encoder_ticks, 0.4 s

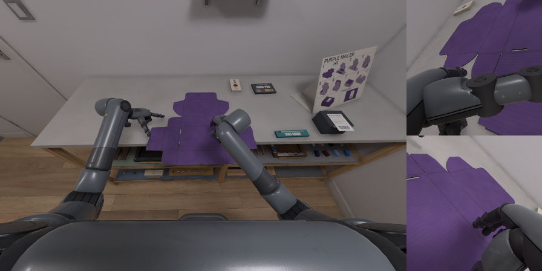R joints 10 16 -33 114 5 -78 24, 526 -72 855, 0 1 -100, 96 29 0, 96, tips 17 -13 122, 29 106 123, 6 107 124, -18 107 121. L joints 15 28 -1 96 48 -78 -29, 585 291 837, -3 -1 -100, -77 64 1, 72, tips 118 6 57, 32 -136 104, 6 -29 81, -11 -23 84. Torso joints 662. Base. Head 0 55. Camera 122 0 1406, 57 0 -82, 0 -100 0
2162,2231,1674,3347,2108,1157,2327,96,17,-13,122,29,106,123,6,107,124,-18,107,121,2213,2361,2034,3145,2597,1161,1716,72,118,6,57,32,-136,104,6,-29,81,-11,-23,84,662,0,0,2048,2047,2673

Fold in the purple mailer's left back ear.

2169,2209,1626,3312,2087,1205,2325,96,17,-13,122,29,106,124,6,107,125,-18,107,121,2304,2407,2044,2970,2765,1137,1454,68,125,-4,34,34,-143,96,6,-32,74,-11,-25,77,662,0,0,2048,2047,2673
